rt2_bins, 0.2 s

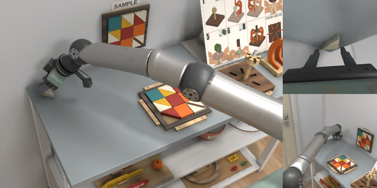R 753 502 25, 41 49 -77, -77 64 0, 60. Camera -87 681 823, 58 -40 -70, -50 -86 8

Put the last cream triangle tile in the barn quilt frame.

0 128 128 128 128 128 130 156
